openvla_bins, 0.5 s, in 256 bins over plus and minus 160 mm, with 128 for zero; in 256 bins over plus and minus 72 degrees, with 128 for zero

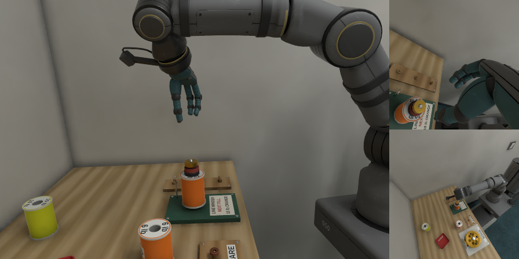R -18 -35 589, 6 96 27, 45 -27 85, 50, tips 12 8 105, 20 71 105, 5 70 105. Base. Camera 366, -6 -96 -27

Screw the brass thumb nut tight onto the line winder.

128 128 128 128 127 128 158 129 129 128 128 128 128 128 128 128 128 128 128
